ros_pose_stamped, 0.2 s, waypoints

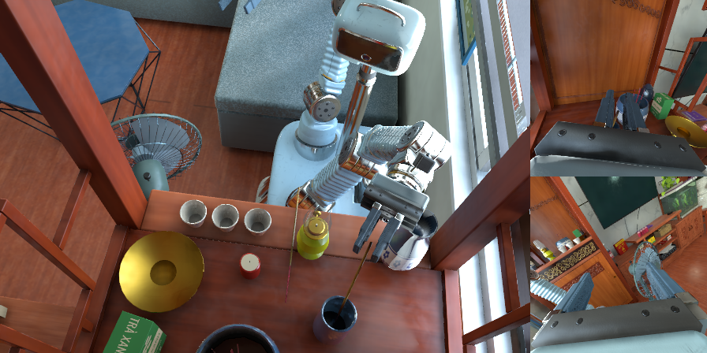R 378 -315 958, 39 92 -7, 87 -39 -31, 94. L -3 571 1282, 41 91 -1, 91 -41 -7, 19. Camera 129 848 1966, 6 -49 -87, -99 -14 1
right_pose: {position: {x: 0.3775, y: -0.3150, z: 0.9580}, orientation: {x: -0.665, y: -0.304, z: -0.502, w: 0.461}}
right_gripper: {position: 0.0940}
left_pose: {position: {x: -0.0032, y: 0.5710, z: 1.2824}, orientation: {x: -0.610, y: -0.364, z: -0.579, w: 0.401}}
left_gripper: {position: 0.0194}

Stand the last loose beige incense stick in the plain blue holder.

right_pose: {position: {x: 0.3776, y: -0.3157, z: 0.9574}, orientation: {x: -0.665, y: -0.304, z: -0.502, w: 0.461}}
left_pose: {position: {x: -0.0121, y: 0.5023, z: 1.2779}, orientation: {x: -0.626, y: -0.405, z: -0.528, w: 0.407}}
